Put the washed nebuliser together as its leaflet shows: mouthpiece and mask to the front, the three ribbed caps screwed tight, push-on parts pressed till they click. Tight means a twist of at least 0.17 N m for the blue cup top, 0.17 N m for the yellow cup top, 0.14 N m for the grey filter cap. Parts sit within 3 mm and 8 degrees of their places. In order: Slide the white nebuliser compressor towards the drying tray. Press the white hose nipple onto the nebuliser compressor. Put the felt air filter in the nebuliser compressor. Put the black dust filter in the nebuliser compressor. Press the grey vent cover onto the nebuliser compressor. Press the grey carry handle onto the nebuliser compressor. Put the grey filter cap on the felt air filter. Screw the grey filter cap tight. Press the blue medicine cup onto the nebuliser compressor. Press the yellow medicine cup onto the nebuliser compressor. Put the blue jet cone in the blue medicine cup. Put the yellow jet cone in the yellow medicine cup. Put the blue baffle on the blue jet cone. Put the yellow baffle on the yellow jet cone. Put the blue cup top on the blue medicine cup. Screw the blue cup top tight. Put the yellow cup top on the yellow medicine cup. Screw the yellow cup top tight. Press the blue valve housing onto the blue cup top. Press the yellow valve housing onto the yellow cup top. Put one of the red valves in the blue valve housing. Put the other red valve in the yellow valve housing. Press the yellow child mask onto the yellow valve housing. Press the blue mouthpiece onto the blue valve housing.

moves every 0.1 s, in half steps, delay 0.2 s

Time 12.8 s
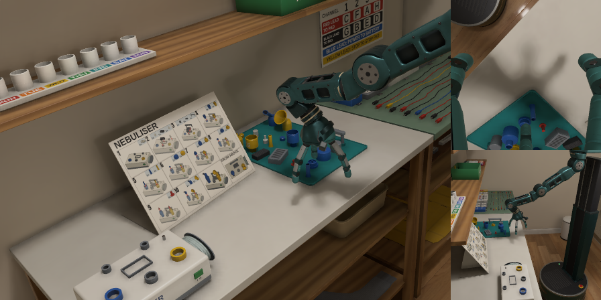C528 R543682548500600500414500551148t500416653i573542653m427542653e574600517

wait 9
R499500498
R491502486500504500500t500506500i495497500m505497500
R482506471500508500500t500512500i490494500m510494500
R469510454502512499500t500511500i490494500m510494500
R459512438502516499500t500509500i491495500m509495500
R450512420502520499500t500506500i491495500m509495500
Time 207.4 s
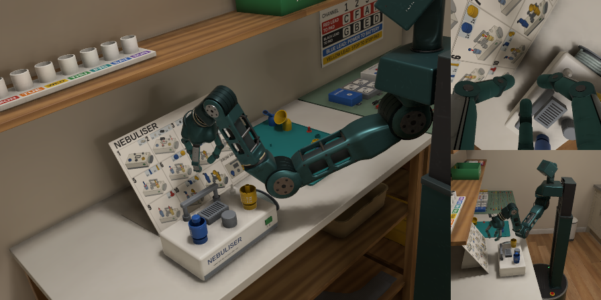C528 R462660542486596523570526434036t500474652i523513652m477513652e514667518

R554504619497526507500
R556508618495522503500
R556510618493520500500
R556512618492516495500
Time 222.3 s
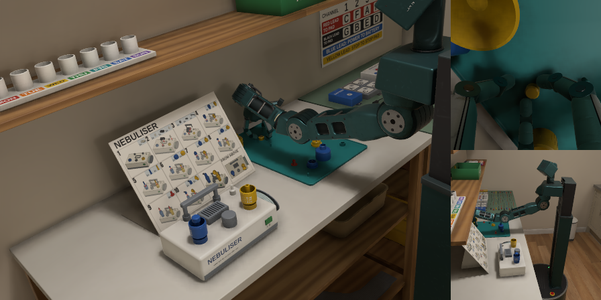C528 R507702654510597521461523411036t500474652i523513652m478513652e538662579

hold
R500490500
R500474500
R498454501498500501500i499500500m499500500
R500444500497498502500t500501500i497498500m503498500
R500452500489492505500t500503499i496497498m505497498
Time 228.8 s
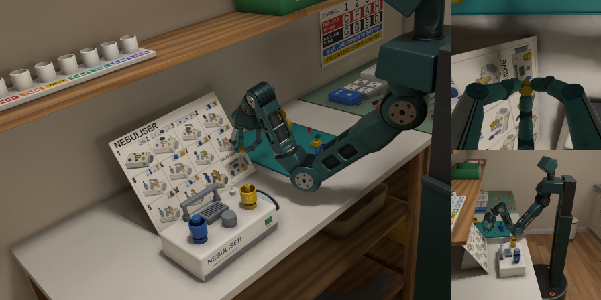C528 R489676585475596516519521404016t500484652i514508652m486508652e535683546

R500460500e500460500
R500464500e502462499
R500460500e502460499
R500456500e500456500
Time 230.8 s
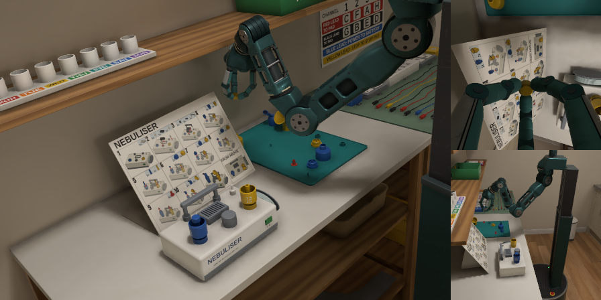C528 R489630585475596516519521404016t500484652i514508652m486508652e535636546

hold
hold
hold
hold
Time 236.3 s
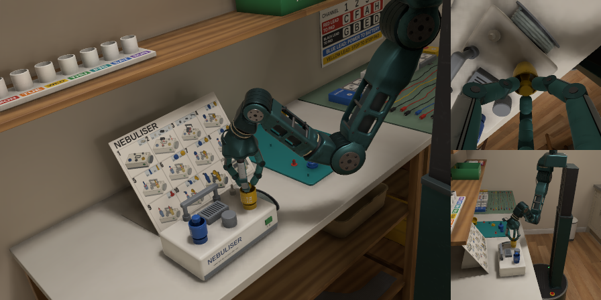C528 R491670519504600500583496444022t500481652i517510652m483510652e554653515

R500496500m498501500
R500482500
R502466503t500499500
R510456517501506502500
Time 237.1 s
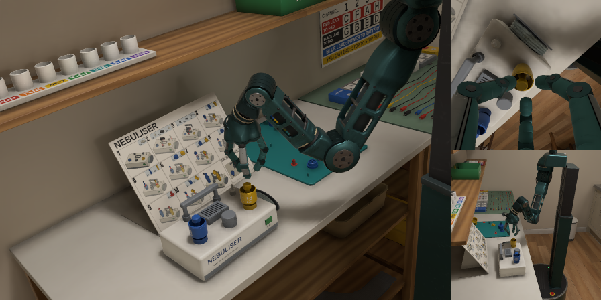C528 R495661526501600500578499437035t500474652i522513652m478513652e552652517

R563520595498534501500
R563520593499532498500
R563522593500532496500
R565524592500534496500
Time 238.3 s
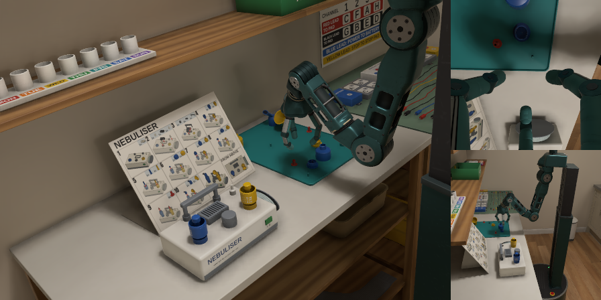C528 R535675582500600499520499402063t500460652i534520652m466520652e577660532

R568532581502532499500
R557536571502528499500
R545538555500522500500
R526538536500514500500
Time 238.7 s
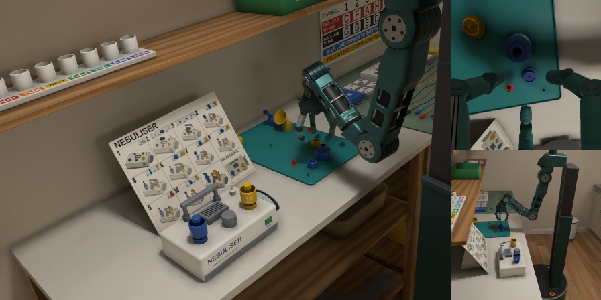C528 R550682599500600500496500400063t500460652i534520652m466520652e581660535

R513534518502508499500
R504520507
R500506500
hold
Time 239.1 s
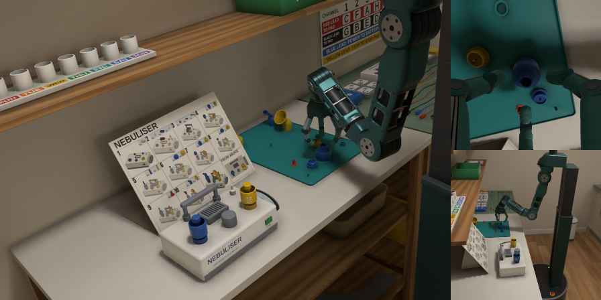C528 R556689605500600500486500401063t500460652i534520652m466520652e583660537

hold
R501510497
R501522497
R501532497
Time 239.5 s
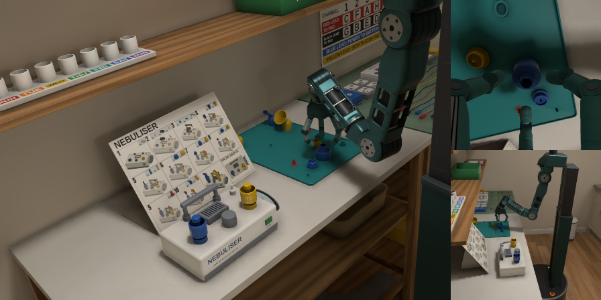C528 R555689605500600500486500401063t500460652i534520652m466520652e583660536

R500534500
R500534500
R500530500t500502500i498499500m502499500
R500522500t500504500i496498500m504498500
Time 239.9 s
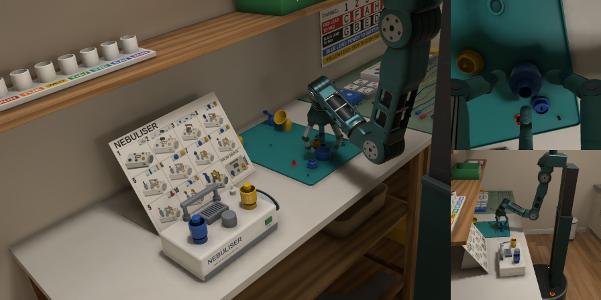C528 R556697605500600500486500401063t500460652i534520652m466520652e584661533

R500514500t500504500
R500506500t500504500i496498500m503498500
R500502500t500504500i496498500m503498500
Rt500504500i496498500m503498500
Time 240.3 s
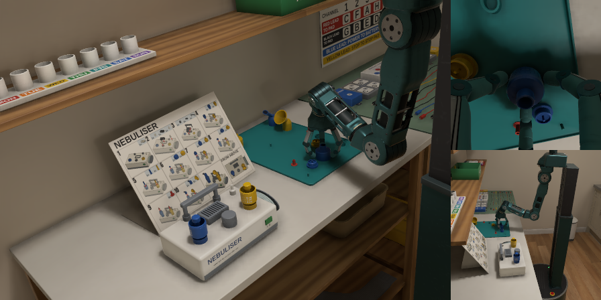C528 R556700605500600500486500401055t500464652i531518652m469518652e585661532

Rt500504500i496498500m503498500
Rt500499500i499500500m503498501
Rm503498501
Rt500503500i497498499m501499500
Rt500508498i491495497m506497497
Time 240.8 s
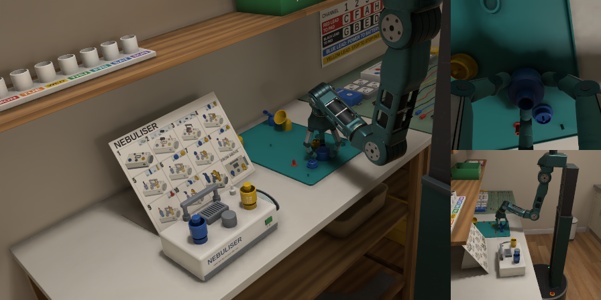C528 R556700605500600500486500401049t500466652i528516653m472516652e585661532

R500502500t500511497i487492495m510494495
Rt500510497i486492495m512493495
hold
hold
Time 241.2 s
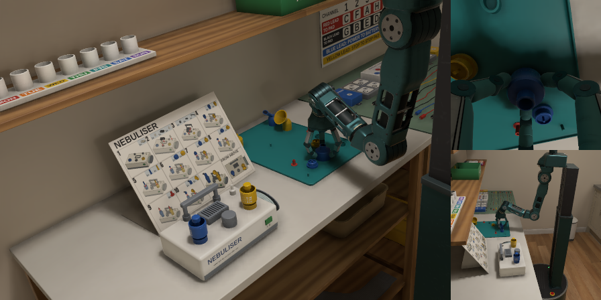C528 R556701605500600500486500401045t500468652i527515652m474515652e585661532

R500484500
R496466498m511494496
R486450488500494500500
R473442474500486500500
R456442454500476500500
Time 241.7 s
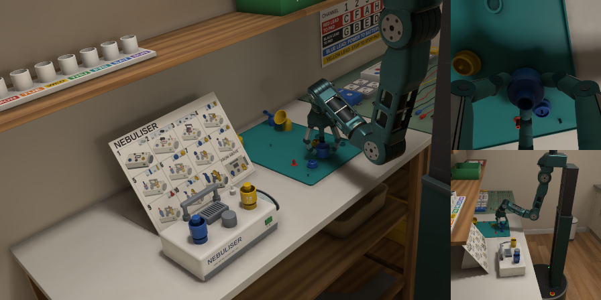C528 R554695604500600500488500401045t500468652i527515652m473515652e584661533

R440448436500470500500
R430456428500466500500
R426460425500464500500
R425462424500464500500
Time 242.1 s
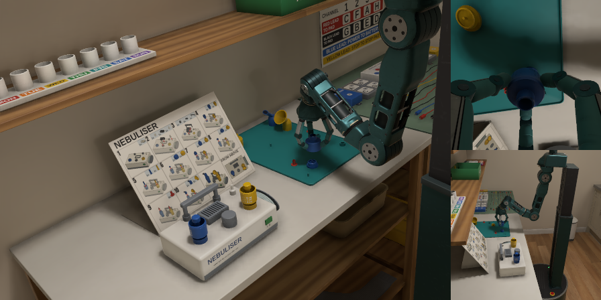C528 R543683592500600501508501400045t500468652i527515652m473515652e581661532

R424464422499464498500t500510497i487494496
R424466422497464499500
R426468421496464500500i487494496
R428470420496466500500i487494495
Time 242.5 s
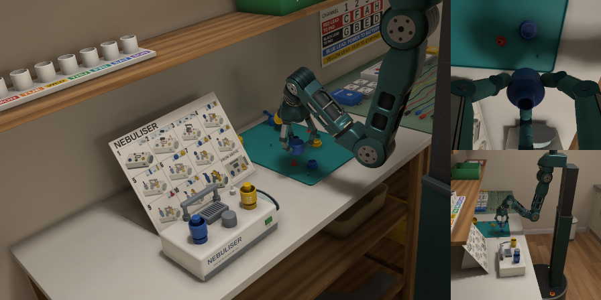C528 R527676576501600502534501406045t500468652i527515652m473515652e575660530

R427470418497468499500i487494495
R428472417498468501500i487494495
R430474416497466499500i487494496m511494497
R430474416497466499500i487494496m511494497
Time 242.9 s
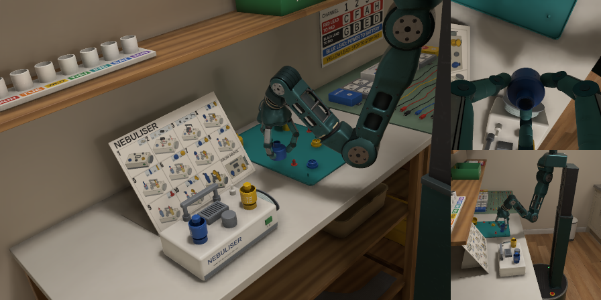C528 R512669558501600501556500417045t500468652i527515652m473515652e566658528

R430476416497466499500i487494496m511494497
R429478414497468499500i486494495m511494496
R429478414497468499500i486494495m511494496
R431480413498466501500i486494495m511494496
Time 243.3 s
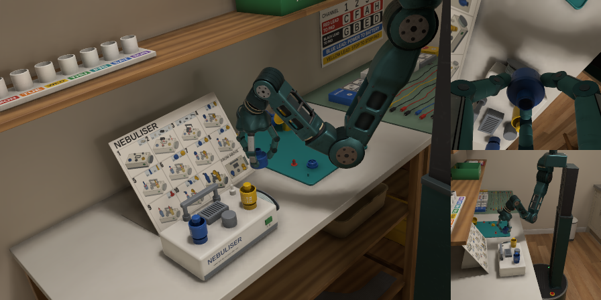C528 R499665542502600500573498431045t500468652i527515652m473515652e557655525

R433480412498466501500i486495495m511495496
R433482412500466500500i486495495
R433482412500466500500i486495495
R433484410498466501500i486495495m511495496
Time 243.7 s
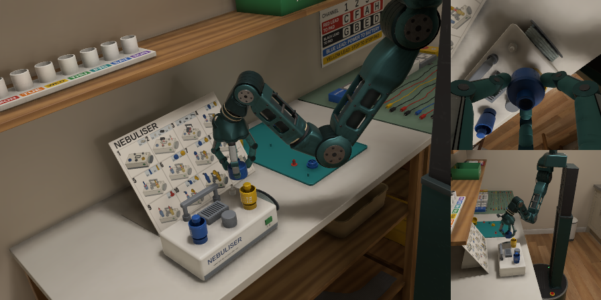C528 R482660522503600500589497454045t500468652i527515652m473515652e544647516

R435484408499466503500i486495495m511495496
R439486411499466503500i486495495m511495496
R441490412498468504500i486495495m511495496
R449500423498472504500i486495495m511495496
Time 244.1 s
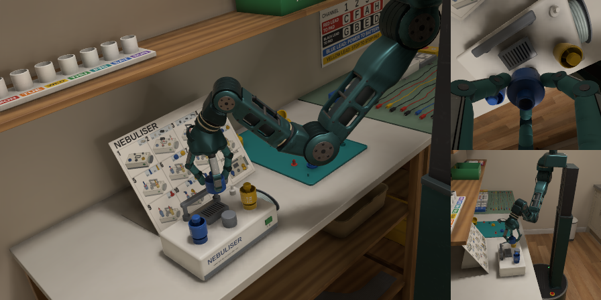C528 R468657502503600501597497478045t500468652i527515652m473515652e535639508

R457512437498476504500i486495495m511495496
R473522460498484504500i486495495m511495496
R486526481498492504500i486495495m511495496
R496518493499496503500i486496495m511495496
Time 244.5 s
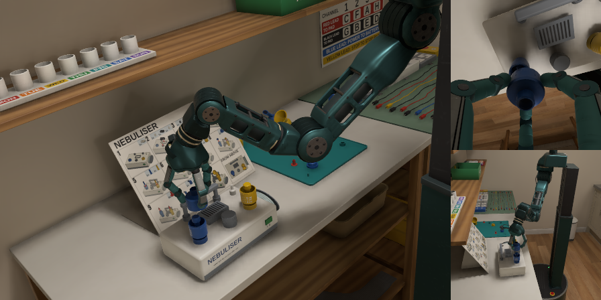C528 R459658489501600501600499494045t500468652i527515652m473515652e531634503

Ri486496495m511495496
R501502502i486496495m511495496
Ri486496495m511495496
R501502502i486496495m511495496
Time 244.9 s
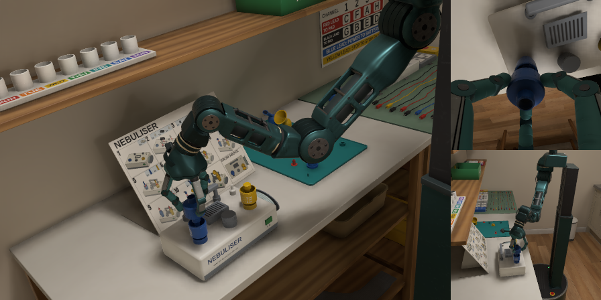C528 R458661487500600500600500497045t500468652i527515652m473515652e532635502

R501512502498502501500i486496495m511495496
R501522502i486496495m511495496
R501526502i486496495m511495496
R501522502i486496495m511495496
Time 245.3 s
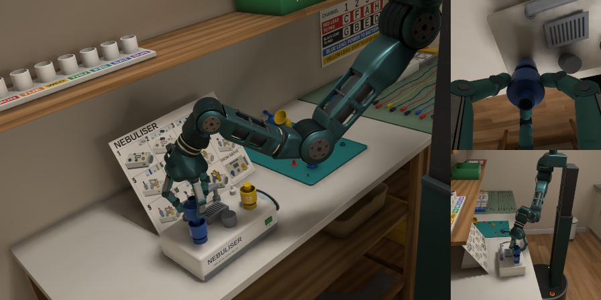C528 R458664488500600500600500496045t500468652i527515652m473515652e533636503

R500520500i486496495m511495496
R500516500i486496495m511495496
R500512500i486496495m511495496
R500508500i486496495m511495496
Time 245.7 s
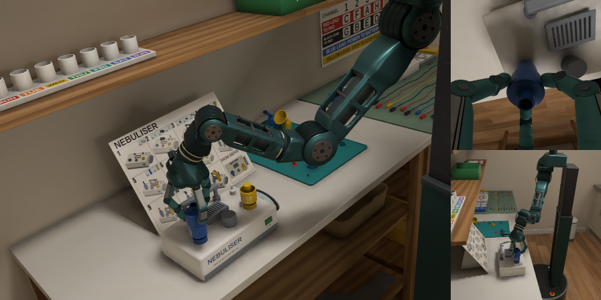C528 R458668488500600500600500496045t500468652i527515652m473515652e534637503

R500506500i486496495m511495496
Ri486496495m511495496
Ri486496495m511495496
R500502500500500500500i486496495m511495496
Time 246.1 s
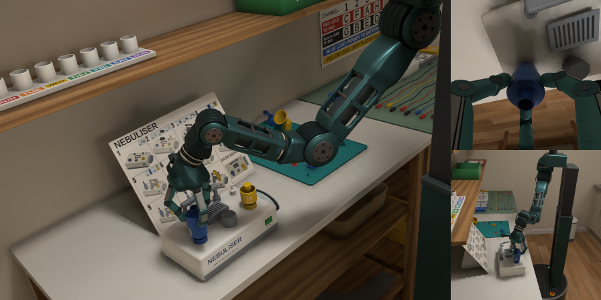C528 R458669488499600499600501496045t500468652i527515652m474515652e535638503

R500502500500506500500i486496496m511495496
R500502500500542500500i486496496m511495496
R500502500501580497500i486497496m511495496
R500502500501600497500i486497496m512495496
R500504500502604499500i486497496m512494496
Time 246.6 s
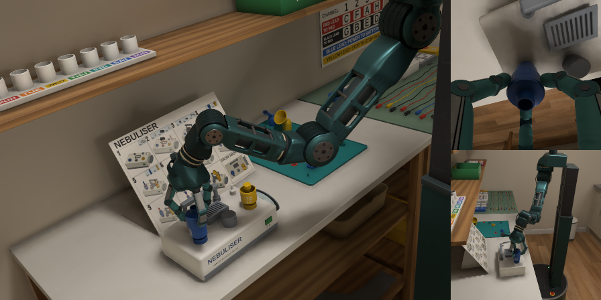C528 R458669488499600499599501484045t500468652i527515652m473515652e535638502

R500502500502604499500i486497496m512495496
R500502500500604500500t500507498i489498497m509496497
R500504500500604500500t500503499i496499499m503499499
R500502500500596500500t500499500i501500500m499500500
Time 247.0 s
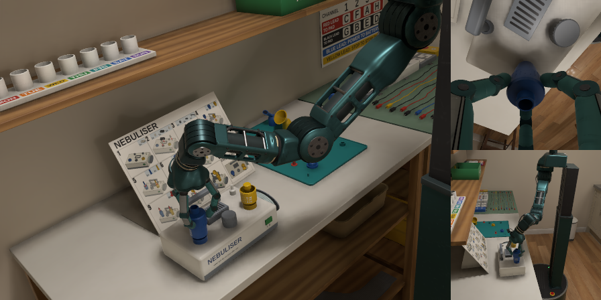C528 R458669488500600500555500416045t500468652i527515652m473515652e527626495

R500502500502562499500t500499500i501501500
R500502500499518498500t500498500i502501500m499501500
R500502500499462498500t500498500i502501500m498501500
R500500500500418500500t500496500i503502500m497502500
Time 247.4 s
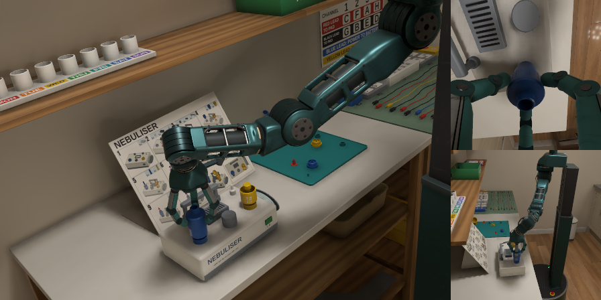C528 R458670488500600500504500400048t500467652i528516652m472516652e521616493

R503498501500398500500t500498500
R503498501498396501500t500498500
R501500502498396501500i501501500m499501500
R498500501500396500500t500503500i498499500m502499500
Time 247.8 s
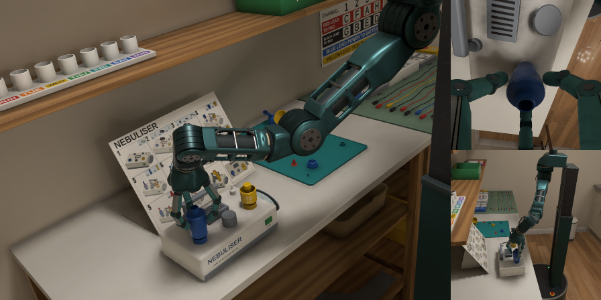C528 R459670488501600500556500417055t500464652i531518652m469518652e529630496

R499500503501396502500t500505500i496498500m504498500
R501500502501404502500
R501500502500440500500t500505500i496498500m504498500
R500500500500478500500t500499500i496498500m504498500
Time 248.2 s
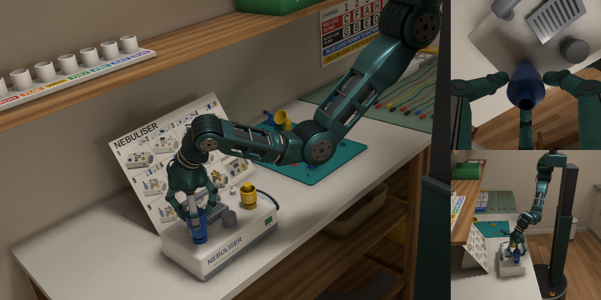C528 R458670488500600500595500470052t500466652i530517652m470517652e534636501

Rt500501500i499500500m501500500
R500500500500506500500t500504498i495497498m505497498
R500500500500542500500t500509497i490494496m510494496
R500502500499580498500t500511497i487493495m513492495
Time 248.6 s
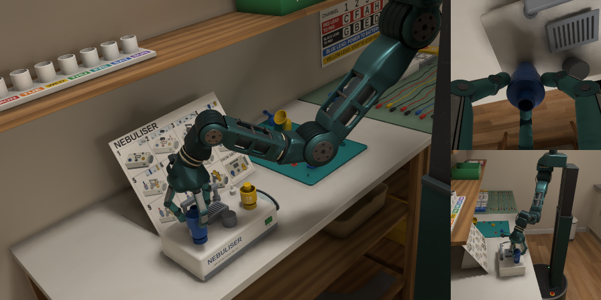C528 R458670488500600500600500496048t500467653i528516653m472516653e535638503

R500500500500600500500
R502500499500604500500
R502500499501604502500
R500500500500604500500t500507498i491495497m509495497
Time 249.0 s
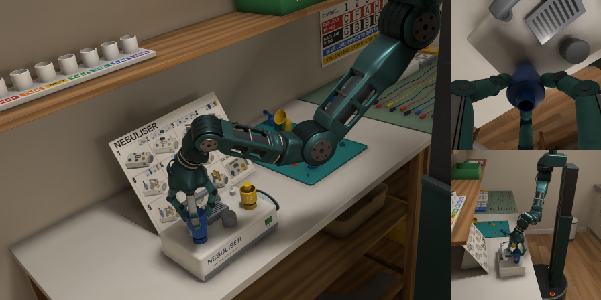C528 R458670488500600500582500443045t500469652i527515652m473516652e531632498

R500500500500604500500t500502499i497498499m503498499
R500500500500596500500t500499500i501500500m499500500
R500500500502562499500t500499500i501501500
R500500500500518500500t500498500i502501500m499501500
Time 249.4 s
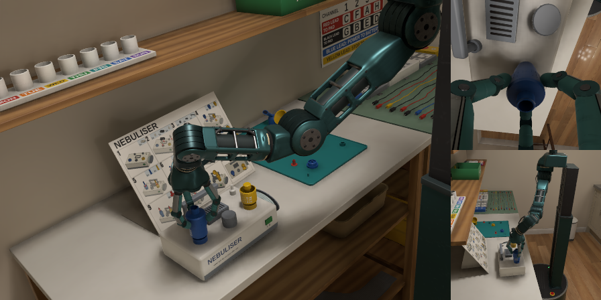C528 R458670488500600499529500404046t500469652i527516652m473516652e525623494

R500500500500462500500t500498500i502501500m498501500
R500500500500418500500t500497500i503502500m497502500
R503500501500400500500i502501500
R503500501500396500500t500498500i502501500
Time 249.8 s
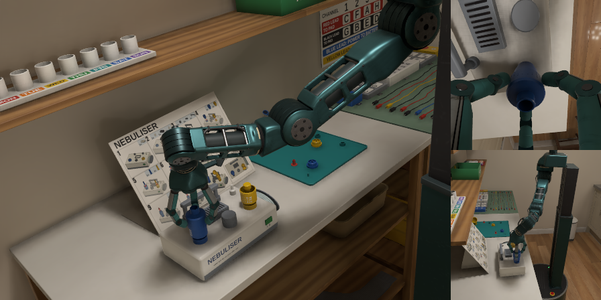C528 R458670488500600500521500402052t500466652i529517652m471517652e525623494

R501500502500396500500
R501500502500396500500t500503500i498499500m502499500
R499500503500396500500t500505500i496498500m504498500
R500500500500404500500
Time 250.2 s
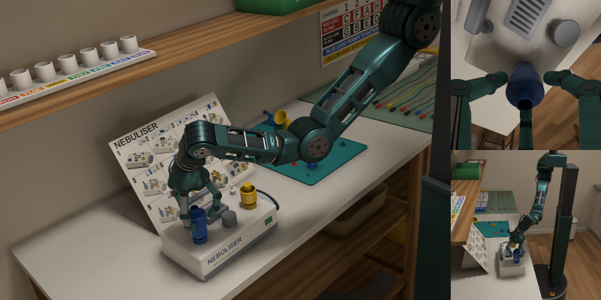C528 R459670488500600500577500436056t500464652i532518652m468518652e531632497

R499500503498440501500t500505500i496498500m504498500
R501500502498478501500t500499500i496498500m504498500
R502500499500496500500t500501500i499500500m501500500
R502500499500506500500t500505498i495497498m506496498
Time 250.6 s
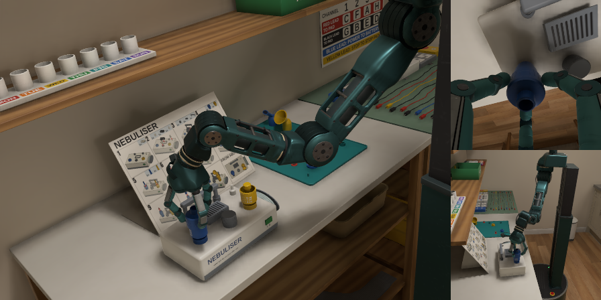C528 R458670488500600500600500496048t500468653i528516652m472516653e535638503

R500500500500542500500t500509497i490494496m510494496
R500502500500580500500t500511496i487493495m513493495
R500500500500600500500t500510497
R502500499500604500500
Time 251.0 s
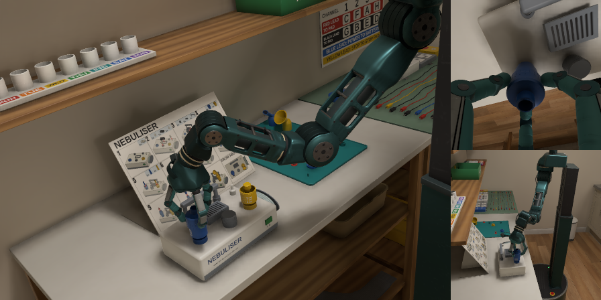C528 R458670488500600500597500477046t500469652i527516652m473516652e534636501

R500500500502604499500
R500500500502604499500t500507498i491495497m509495497
R500500500500604500500t500503499i497498499m503498499
R500500500500596500500t500499500i501500500m499500500
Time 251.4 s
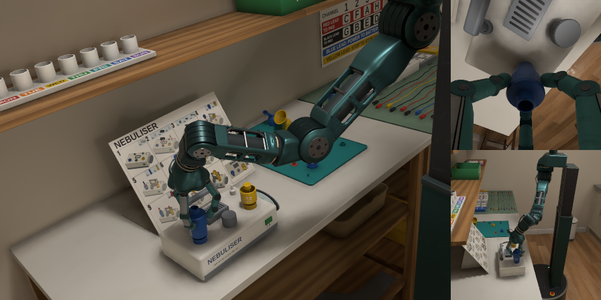C528 R458670488500600500563500422045t500469652i527516652m473515652e529630496

R501498502500562500500t500499500i501501500m499501500
Rt500498500i501501500m498501500
R500500500500504500500t500498500i502501500m498501500
Rt500497500i502501500m498501500
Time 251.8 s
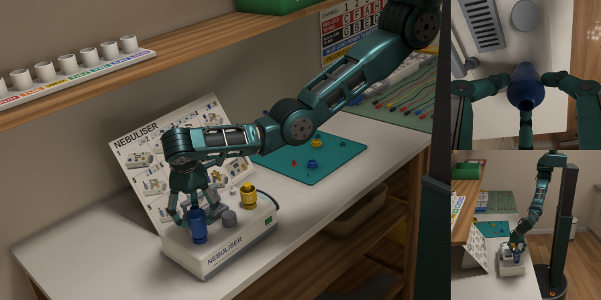C528 R458670488500600500502500400049t500467652i528516652m471516652e521616493

Ri502501500
R500500500500492500500t500498500i502501500m498501500
R500500500500458500500
R500500500500420500500
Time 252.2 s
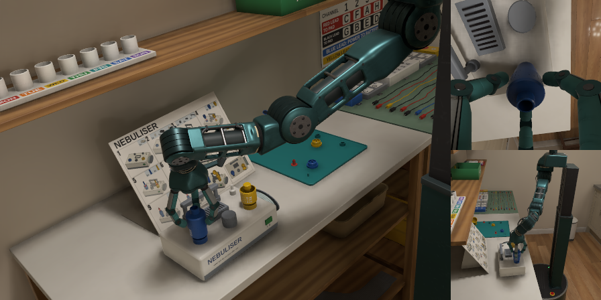C528 R459670488500600500502500400054t500464652i530517652m470517652e521615493

R502502499500400500500
R503500501500396500500
R501500502500396500500
R501500502500396500500t500502500i498499500m502499500
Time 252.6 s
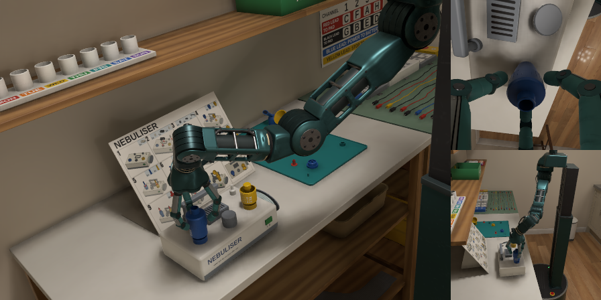C528 R458670488500600500556500417056t500463652i532518652m468518652e529630496

R501500502500396500500t500505500i496498500m504498500
R501500502498404501500
R499500503498440501500t500504500i496498500m504498500
R501500502500476500500t500499500i496498500m504498500
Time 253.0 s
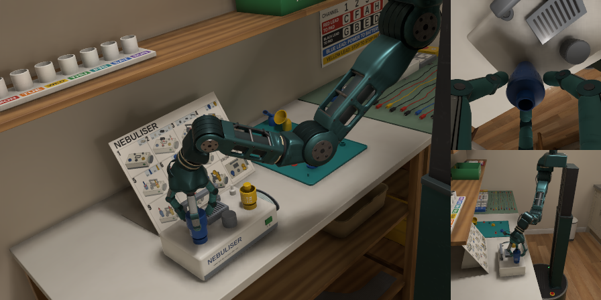C528 R459670488501600500595500470053t500465652i530517652m470517652e534636501

Rt500499500i499500500m499500500
R502500499500508500500t500504499i496498499m505497499
R500500500500544500500t500509498i491495497m509495497
R500502500500580500500t500512497i488493495m513492495
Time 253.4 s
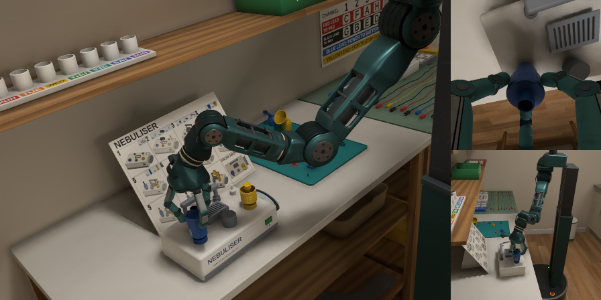C528 R458670488500600500600500497049t500466653i528516652m472516653e535638503

R500500500500600500500
R502500499500604500500t500510497
R499500498500604500500
R499500498502604499500t500507498i492495497m509495497
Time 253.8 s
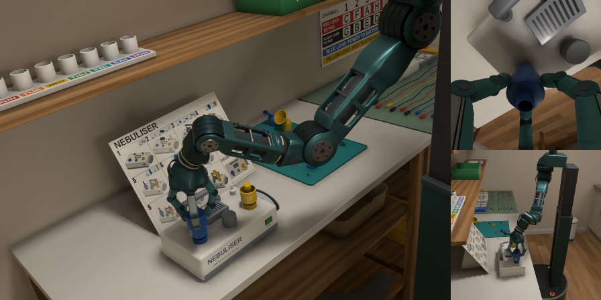C528 R459670488500600500587500450045t500469652i526515652m473516652e533635499

R500500500502604499500t500502499i497498499m503498499
R500500500500596500500t500499500i501500500m499500500
R500500500500562500500t500499500m499501500
R501500502500516500500t500498500i502501500m498501500
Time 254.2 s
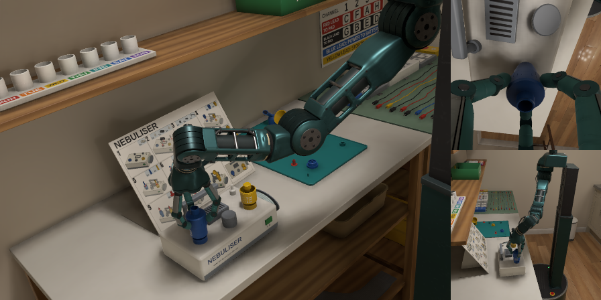C528 R459670488500600500529500404046t500468652i526515652m473516652e525622494

R500500500500462500500t500498500i502501500m498501500
R500500500500420500500t500496500i503502500m497502500
R502500499500400500500t500497500
R501500502500396500500
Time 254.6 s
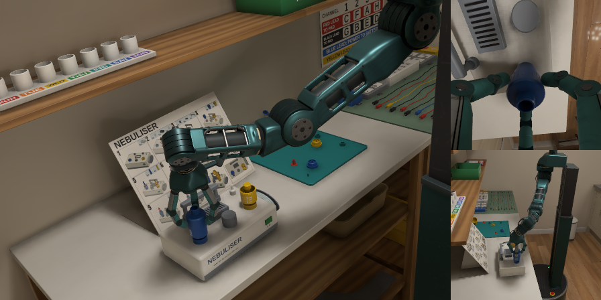C528 R458670488500600500513500401051t500466652i529517652m471517652e523619493

R501500502500396500500i501501500
R501500502500396500500t500503500i498499500m502499500
R501500502500396500500t500505500i496498500m504498500
R499500503498404501500t500505500
